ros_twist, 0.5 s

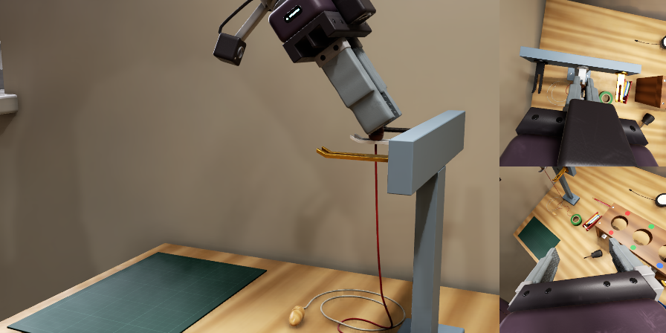R 293 -175 1072, 58 35 -73, 41 -91 -11, 94. L 571 82 1024, 51 -26 -82, -46 -89 -1, 12. Base. Camera 474 -495 1085, -3 98 -19, 100 3 -1

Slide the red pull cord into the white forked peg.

right_twist: {linear: {x: 0.000, y: 0.000, z: 0.000}, angular: {x: 0.00, y: 0.00, z: 0.00}}
right_gripper: {position: 0.094}
left_twist: {linear: {x: 0.000, y: -0.001, z: 0.000}, angular: {x: 0.00, y: 0.00, z: 0.00}}
left_gripper: {position: 0.042}
cmd_vel: {linear: {x: 0.000, y: 0.000}, angular: {z: 0.000}}
